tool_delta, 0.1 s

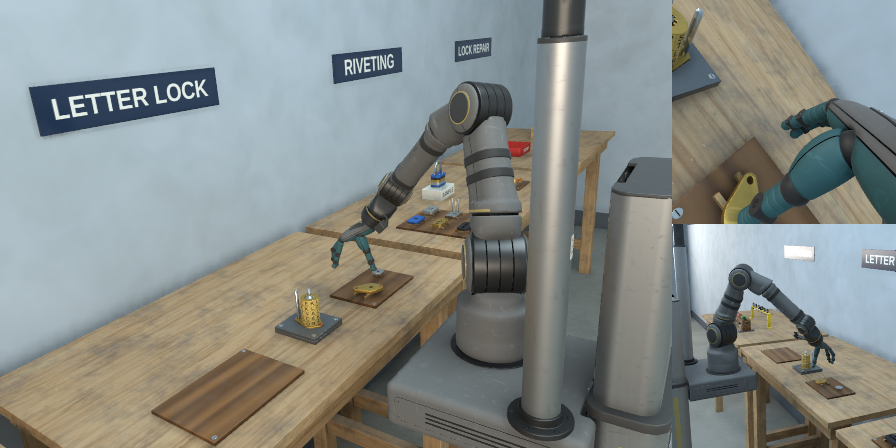R 7 506 1198, 0 100 -1, -91 0 41, 81, tips 13 -9 104, 20 87 105, 5 89 106. Base. Camera 595, -2 32 95, 100 7 0

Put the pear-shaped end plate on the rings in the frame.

R488482513500500475500t500500500i500501500m500500500 B500500500
